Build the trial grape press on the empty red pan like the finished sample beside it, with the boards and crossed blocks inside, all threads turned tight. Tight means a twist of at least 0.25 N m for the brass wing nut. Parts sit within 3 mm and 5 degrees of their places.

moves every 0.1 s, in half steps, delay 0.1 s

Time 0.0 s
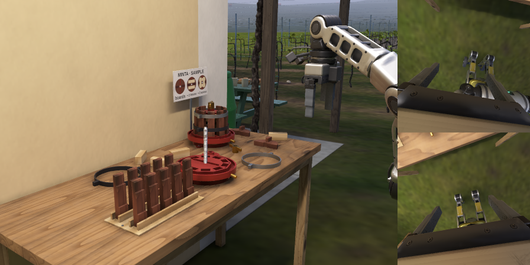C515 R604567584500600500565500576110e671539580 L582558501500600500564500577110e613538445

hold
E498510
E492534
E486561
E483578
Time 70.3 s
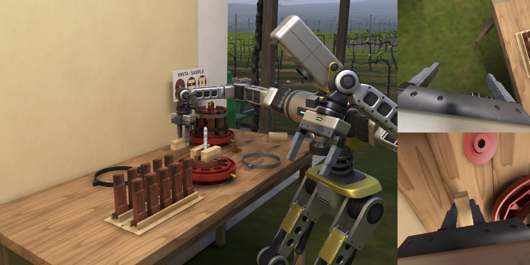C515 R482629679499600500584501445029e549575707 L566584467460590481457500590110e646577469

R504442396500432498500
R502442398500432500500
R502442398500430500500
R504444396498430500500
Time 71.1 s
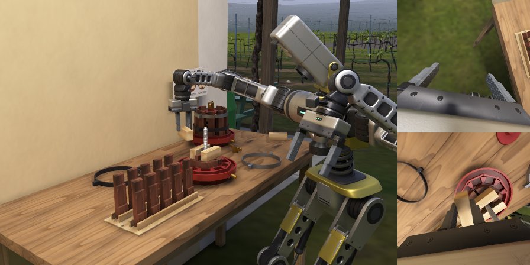C515 R485604634500600500588500547029e531560688 L566584467460590481457500590110e646577469

R551522463498448500500
R544542493498458500500
R530542511498476500500
R518532514500492498500
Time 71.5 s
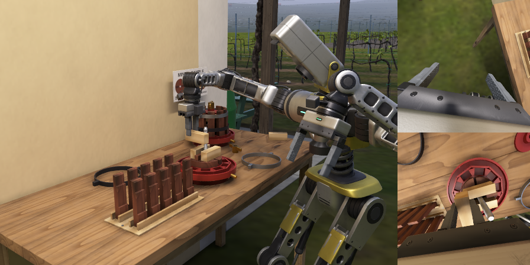C515 R495608624499600500562500578029e531560687 L566585467460590481457500590110e646577469

R510518510
R506510504
R502504502
hold
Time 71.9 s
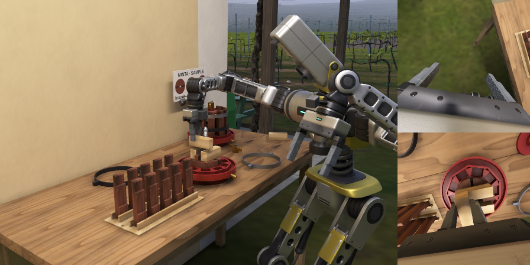C515 R498613626500600500559500581029e532562690 L566584467460590481457500590110e646577469

hold
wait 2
R502504504
R504510508
R502514506
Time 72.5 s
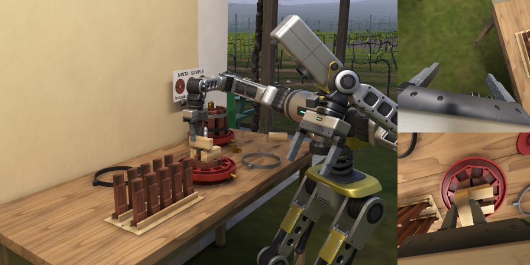C515 R498613626500600500559500580029e532563690 L566584467460590481457500590110e646577469

R500514502
R500508500
hold
hold
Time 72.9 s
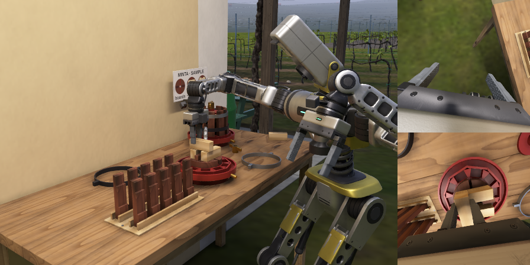C515 R498616627500600500559500580029e533564691 L566584467460590481457500590110e646577469

hold
R502502500500500500510
R502502500500500500508
hold
hold
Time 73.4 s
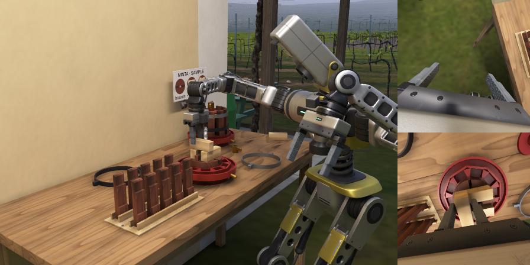C515 R499616627500600500559500580037e533564691 L566584467460590481457500590110e646577469

R498496500
R498478500
R500460502500502500500
R500454518502510502500
